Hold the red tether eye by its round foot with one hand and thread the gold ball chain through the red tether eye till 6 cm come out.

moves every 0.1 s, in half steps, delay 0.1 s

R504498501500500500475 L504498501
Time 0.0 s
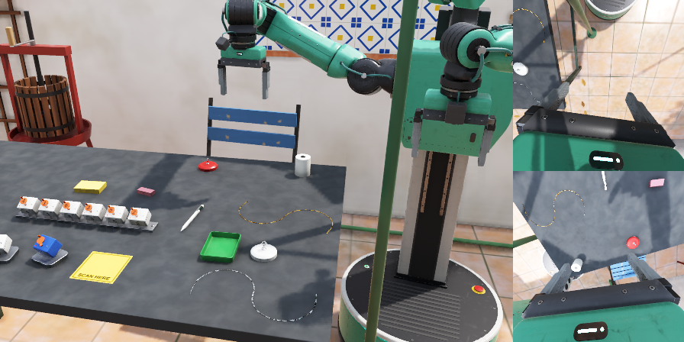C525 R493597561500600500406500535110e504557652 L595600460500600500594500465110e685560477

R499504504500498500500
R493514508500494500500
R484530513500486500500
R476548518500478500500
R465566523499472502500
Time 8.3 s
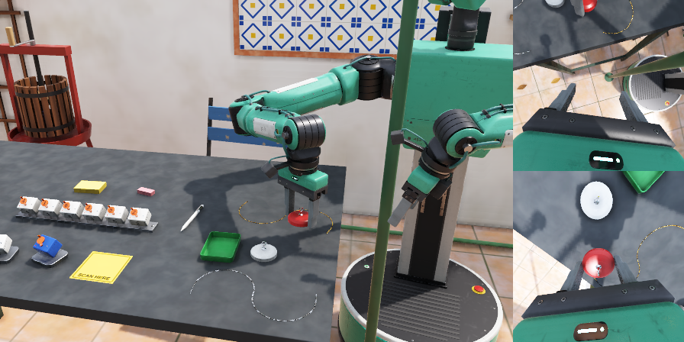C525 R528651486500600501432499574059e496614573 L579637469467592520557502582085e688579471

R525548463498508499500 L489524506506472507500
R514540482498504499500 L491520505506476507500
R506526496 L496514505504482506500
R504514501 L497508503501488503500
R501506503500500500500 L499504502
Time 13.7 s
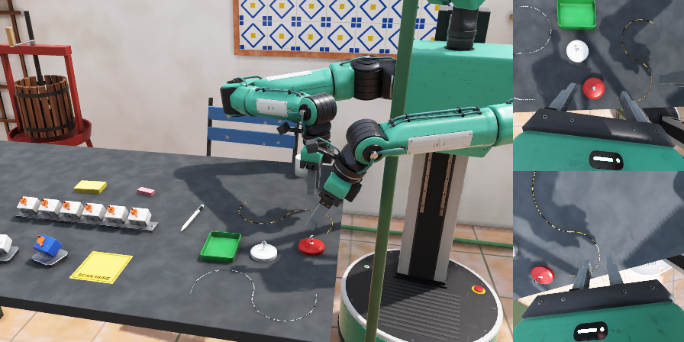C525 R538649522499600500535501594030e488608598 L534644479458589517536499593085e649587484

L493508502
hold
L504498501
hold
R502500501500500500490 L502498501499500502491
R502510501 L503510499499502502500
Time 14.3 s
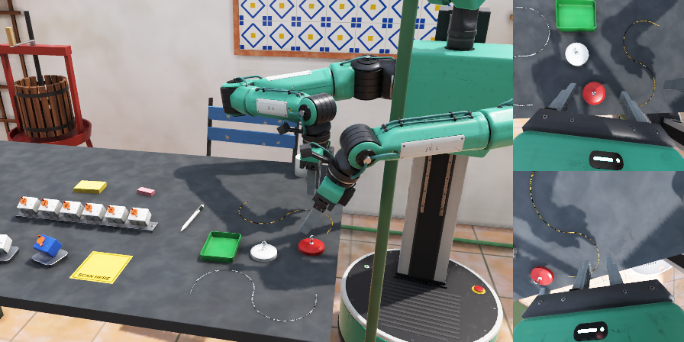C525 R538649522500600500535500594030e488609599 L532646479458589516536500593085e646589486

R502520501500498500500 L503522497500504500500
R503532499500496500500 L502538494500504500500
R501540498501496498500 L501546496499506502500
R500538500 L503546497
R502530501500498500500 L505536498500502500500
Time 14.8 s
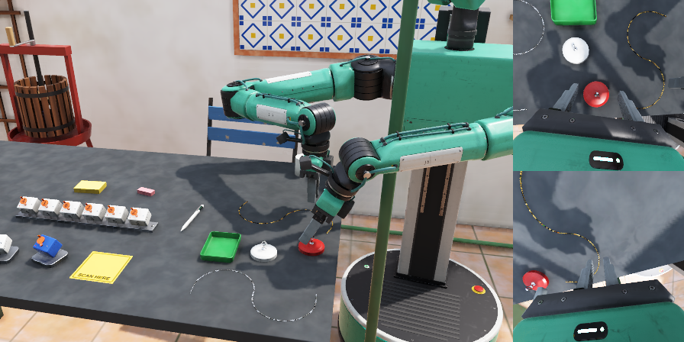C525 R538656522500600500533500595020e488611599 L532654478458589517539500592076e646595486

R504520501e501502498 L504522500
R502510501 L504512501
hold
hold
hold
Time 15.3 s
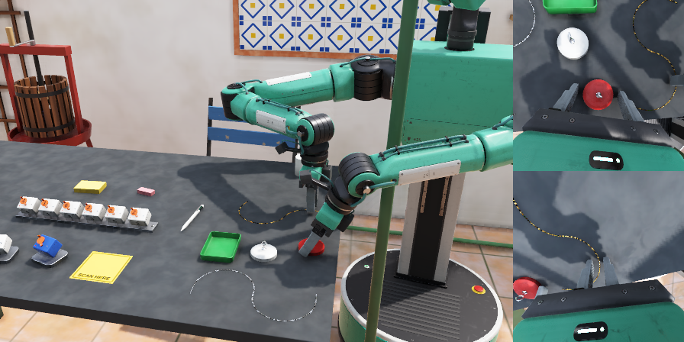C525 R537661522501600500532500595020e488612600 L532661477458589518540500592076e645599487

L502498501
L502502501
L501506503e493504506
L503508503e494506504
L504506501e494504504
L504506501
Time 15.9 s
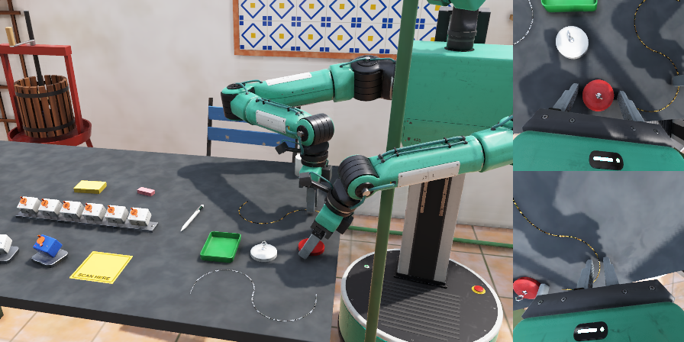C525 R537661522501600500532500595020e488612600 L532663478458589518540500592076e645600487

L504498501
R502500501
L502498501
hold
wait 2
L502498501500500500472
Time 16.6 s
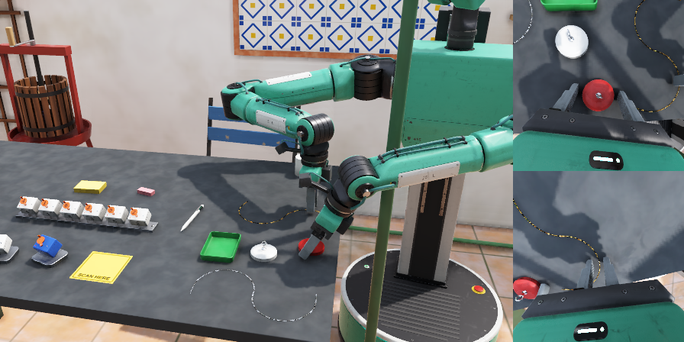C525 R537661522501600500532500595020e488612600 L532663477458589518540500592076e645599487

hold
hold
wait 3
R502500501
R502504501
R504506501
